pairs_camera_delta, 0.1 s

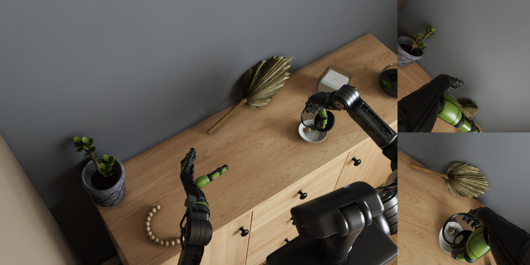R 422 -54 1771, 6 64 77, -40 -69 60, 72, tips 15 5 125, 21 92 125, 4 93 125, -13 89 122, -27 85 110. L 26 80 1418, 58 -69 42, 79 36 -50, 96, tips 15 12 123, 21 -106 124, 4 -106 125, -13 -107 122, -28 -104 102. Camera 2373, -3 -57 -82

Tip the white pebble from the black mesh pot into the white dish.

R: position x=+21 y=-6 z=+14 rotation rx=+1.7 ry=+5.1 rz=-7.3 grip=-15 thumb thumb_x=+2 thumb_y=+40 thumb_z=-7 index index_x=-1 index_y=-24 index_z=-1 middle middle_x=+0 middle_y=-14 middle_z=-1 ring ring_x=+1 ring_y=-5 ring_z=+0 little little_x=-1 little_y=+3 little_z=-1 | L: position x=+0 y=+0 z=+0 rotation rx=+0.1 ry=+0.0 rz=+0.0
